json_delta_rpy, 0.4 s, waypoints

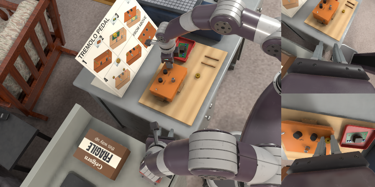R 546 -162 833, 1 0 -100, 32 -95 0, 19. L 395 164 923, 23 -64 -73, -94 -33 0, 34. Base. Camera 186 362 1827, 37 -29 -88, -86 -48 -19

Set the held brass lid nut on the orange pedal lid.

{"right": {"position": {"x": 0.9, "y": 0.0, "z": -1.1}, "rotation": {"roll": 0.0, "pitch": 0.2, "yaw": 43.3}, "grip": 0.32}, "left": {"position": {"x": 0.2, "y": -0.6, "z": 0.0}, "rotation": {"roll": 0.1, "pitch": 0.0, "yaw": 0.0}}, "base": {"forward": 0.2, "left": -0.1, "turn_left": 0.0}}
